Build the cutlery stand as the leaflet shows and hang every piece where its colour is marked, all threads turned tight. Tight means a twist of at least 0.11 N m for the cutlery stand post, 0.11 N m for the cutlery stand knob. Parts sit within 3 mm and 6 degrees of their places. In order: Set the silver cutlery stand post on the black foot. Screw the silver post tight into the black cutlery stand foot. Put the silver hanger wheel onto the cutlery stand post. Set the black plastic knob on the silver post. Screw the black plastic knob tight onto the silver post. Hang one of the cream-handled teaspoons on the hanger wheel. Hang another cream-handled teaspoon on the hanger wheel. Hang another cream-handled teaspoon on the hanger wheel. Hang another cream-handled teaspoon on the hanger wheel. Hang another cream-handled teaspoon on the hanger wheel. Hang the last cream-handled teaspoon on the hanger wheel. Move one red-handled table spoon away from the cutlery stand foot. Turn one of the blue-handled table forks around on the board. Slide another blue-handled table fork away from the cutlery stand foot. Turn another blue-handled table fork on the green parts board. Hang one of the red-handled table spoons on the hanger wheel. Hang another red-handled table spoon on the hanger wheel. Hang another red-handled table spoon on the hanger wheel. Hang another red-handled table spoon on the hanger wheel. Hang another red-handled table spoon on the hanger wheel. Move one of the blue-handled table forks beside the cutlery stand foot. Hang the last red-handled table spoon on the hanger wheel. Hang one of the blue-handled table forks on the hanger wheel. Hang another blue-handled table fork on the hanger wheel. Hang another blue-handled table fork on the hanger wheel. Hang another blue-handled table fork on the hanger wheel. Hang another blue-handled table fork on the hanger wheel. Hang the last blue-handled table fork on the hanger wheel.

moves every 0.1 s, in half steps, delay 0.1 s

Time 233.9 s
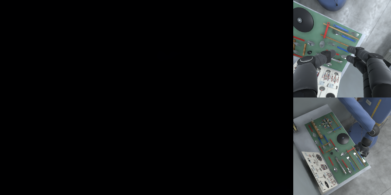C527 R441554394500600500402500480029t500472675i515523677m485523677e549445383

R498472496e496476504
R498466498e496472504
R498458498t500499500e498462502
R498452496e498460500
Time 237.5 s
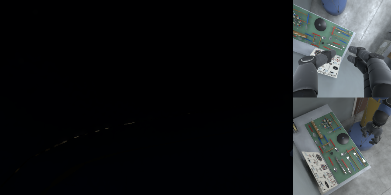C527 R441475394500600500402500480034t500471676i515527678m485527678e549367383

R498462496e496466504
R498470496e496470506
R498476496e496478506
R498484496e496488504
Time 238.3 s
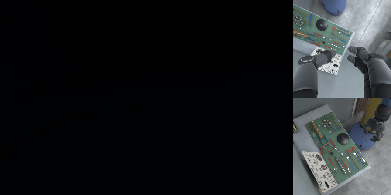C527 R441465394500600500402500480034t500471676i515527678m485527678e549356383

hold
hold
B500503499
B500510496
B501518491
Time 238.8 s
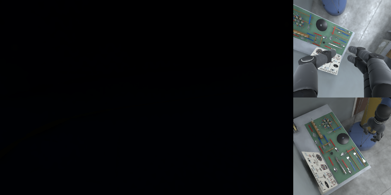C527 R441465394500600500402500480034t500471676i515527678m485527678e549356383

B501526487
B501535484
B502542481
B503550478
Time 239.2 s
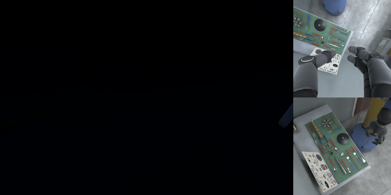C527 R435465395500600500401500484034t500471676i515527678m485527678e542356380

B503554476
B503560473
B503564471
B503565470
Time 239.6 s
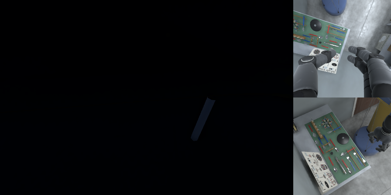C527 R422465399500600500400500492034t500471676i515527678m485527678e529356376

B504567470
B504569469
B503567469
B503565471
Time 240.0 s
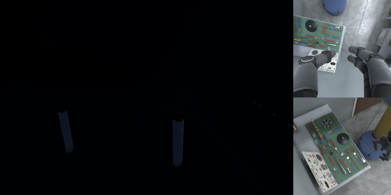C527 R408465404500600500400500501034t500471676i515527678m485527678e513356371

B504562472
B503556474
B502552477
B502545480
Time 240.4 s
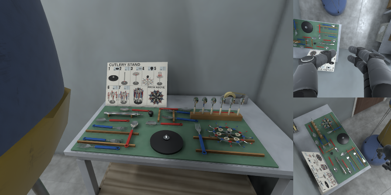C527 R395465410500600500400500509034t500471676i515527678m485527678e498356368

B502538483
B501529487
B501522490
B501513494
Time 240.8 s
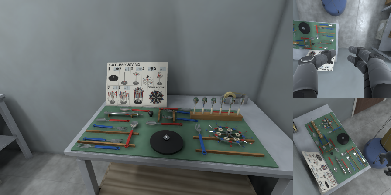C527 R388465413500600500401500514034t500471676i515527678m485527678e488356367

hold
hold
hold
E488502
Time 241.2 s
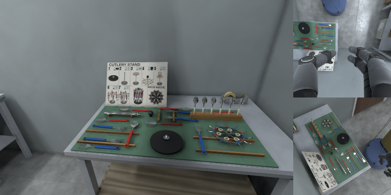C527 R388465414500600500401500515034t500471676i515527678m485527678e486356367

E463506
E437511
E423513
E433512
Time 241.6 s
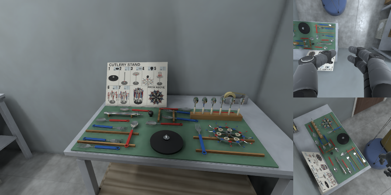C527 R388465414500600500401500515034t500471676i515527678m485527678e486356367

hold
hold
hold
hold
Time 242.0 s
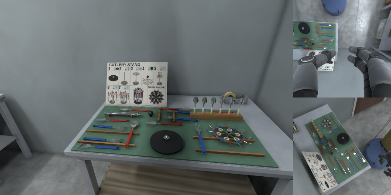C527 R388465414500600500401500515034t500471676i515527678m485527678e486356367

hold
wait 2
R504512499500496500500
R515530504500490500500
R529556509500480500500
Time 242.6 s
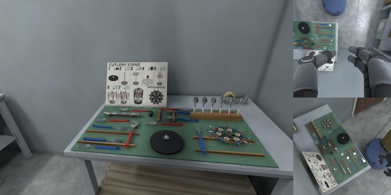C527 R389466414500600500401500514034t500471676i515527678m485527678e486357367

R541576515500472500500
R550594518500468500500e531542522
R556604518502464499500e534544522
R557608517503462500500e535550524
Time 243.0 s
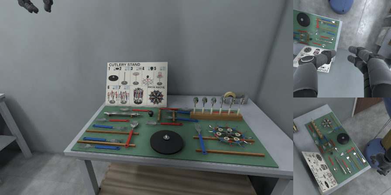C527 R397482417500600499400500495034t500471676i515527678m485527678e492364371

R557608517501462502500e535552524
R557606517500464500500e529554523
R559606519502464499500e527554523
R557608520503462500500e525556521
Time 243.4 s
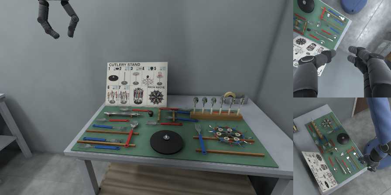C527 R411506422500600499406500467034t500471676i515527678m485527678e499374376

R556608518503462500500e523556521
R559608519502462499500e521560522
R559606519500464500500e520560520
R559608519501464502500
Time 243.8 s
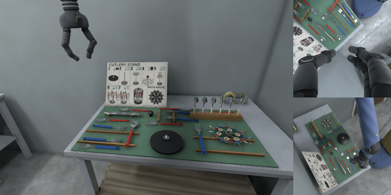C527 R424530426500600499419500441034t500471676i515527678m485527678e504386380

R557606520503464500500e537590520
R557604520503464500500e551614519
R559608516502462499500e551616515
R559608519502462499500e544614509
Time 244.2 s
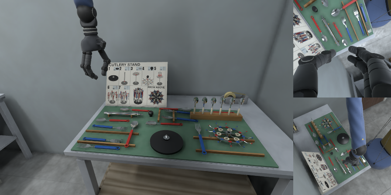C527 R437555431500600499439499421034t500471676i515527678m485527678e512404384

R559610519503462500500e547614503
R556608518503464500500e537608500
R556606518502464499500e535612497
R549602516502468499500
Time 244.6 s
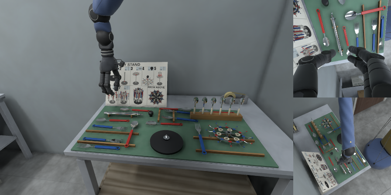C527 R450579436499600499464499407034t500471676i515527678m485527678e521427385

R544602512503472500500e517594493
R528580511504480499500e513584490
R517570503502490499500
R504548499502496499500
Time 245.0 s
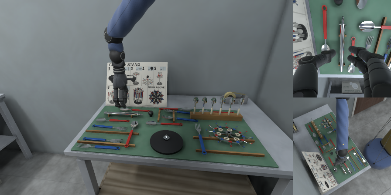C527 R460600439500600499484499401034t500471676i515527678m485527678e525446384

R497524500
R494510499
R497500500
hold
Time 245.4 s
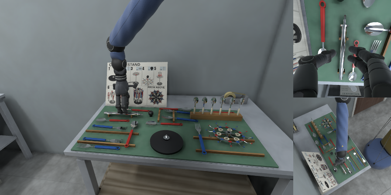C527 R461608439500600500486500401034t500471676i515527678m485527678e524453384

hold
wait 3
R497496500
hold
hold
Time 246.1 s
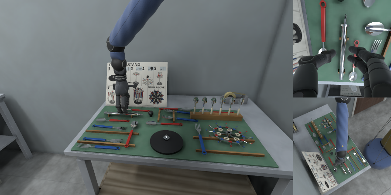C527 R461608440500600500486500401034t500471676i515527678m485527678e524453384

hold
R493504498
R486510498
R483520497
R486526498
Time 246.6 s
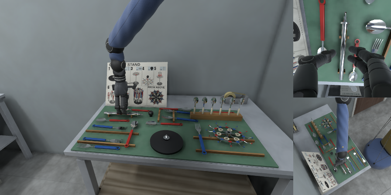C527 R459610440500600500486500401034t500471676i515527678m485527678e522454384

R492524496
R497514500
R499506498
hold
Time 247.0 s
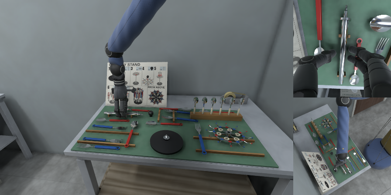C527 R458615440500600500486500401034t500471676i515527678m485527678e520458384

hold
Rt500504500i500496500m500496500
Rt500505500i500495500m500495500
hold
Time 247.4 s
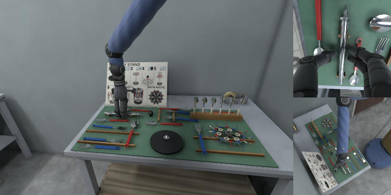C527 R458615440500600500486500401030t500473676i515526678m485526678e520458384

Rt500505500i500495500m500495500
Rt500505500i500495500m500495500
Rt500505500i500495500m500495500
Rt500505500i500495500m500495500
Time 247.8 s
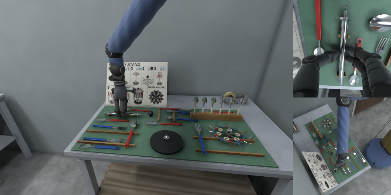C527 R458615439500600500486500401018t500479676i515520678m485520678e520458384

Rt500505500i500501500m500500499
Rt500501500i500499500m500499500
Rt500510496i500491497m500491497
Rt500519491i500482493m500482494
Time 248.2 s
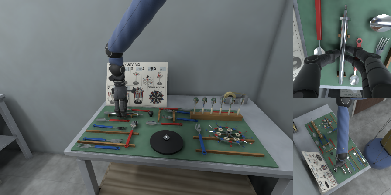C527 R458615439500600500486500401014t500482677i515519678m485519678e520458384

Rt500526486i500476490m500476490
Ri500478490m500478490
R499486498t500526486i500477490m500477490
R499474498t500526487
R497458500
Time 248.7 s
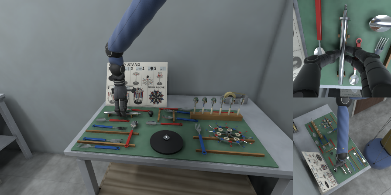C527 R458614439500600500486500401011t500484676i515517678m485517678e520458384

R499450498
R499454498
R499468498
R497482500
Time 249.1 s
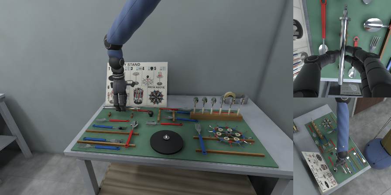C527 R458605439500600500486500401011t500484676i515517678m485517678e523452384

hold
hold
R499496498
hold
hold
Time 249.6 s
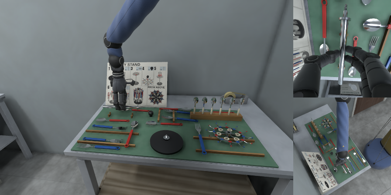C527 R458604440500600500486500401011t500484676i515517678m485517678e523451384

R499486496501504502500
R504476492504512502500e522490493
R511468484510526503500e544488485
R518466477514542505500e567496473
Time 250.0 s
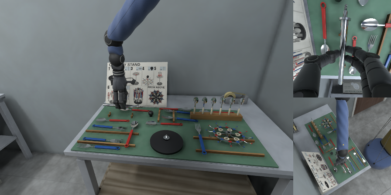C527 R459601439499600502479502402011t500484676i515517678m485517678e526449383

R526470471519556509500e587504460
R530478463523568511500e596516451
R530480460524572515500e594530445
R531480462523572521500e594534438
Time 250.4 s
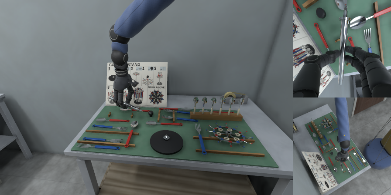C527 R465595432497598518438513422011t500484676i515517678m485517678e544449375

R531484462522570523500e593534434
R531482462522570526500e589538429
R532482459523570531500e591540421
R532482459522568533500e587540416
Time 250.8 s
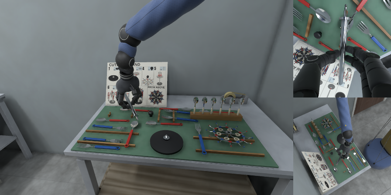C527 R472592425494593536406507467011t500484676i515517678m485517678e563456361

R530482460522566536500
R531484462521564539500
R531486462521562542500e579550395
R533486461522560546500e575542390
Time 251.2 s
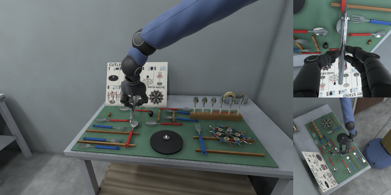C527 R479588417493584554403482516011t500484676i515517678m485517678e580465343

R531484462521556549500
R530484460521554552500
R530484460520552555500
R531484462522550556500e540542396
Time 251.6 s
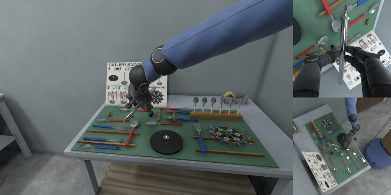C527 R486585410491572568431446548011t500484676i515517678m485517678e594474320

R531484465521548559500e528540410
R531484465522546561500e521544415
R530484463522542563500e515544419
R530484463522538563500e510540426
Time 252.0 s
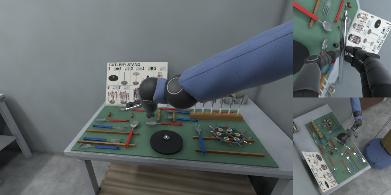C527 R493581402489558581481419556011t500484676i515517678m485517678e601482300

R530484463522536566500e507536432
R531486465521534569500e505532439
R529486466521530569500e502530446
R530484463521528569500e500526453
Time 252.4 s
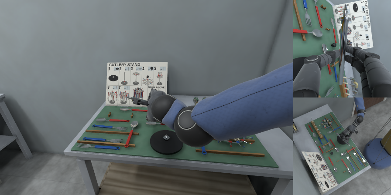C527 R501578395487541590538418542011t500484676i515517678m485517678e603489286

R530484463521524572500e499524456
R528484464519520573500e497522462
R528486464520516575500e497522465
R527486465520514575500e495524469
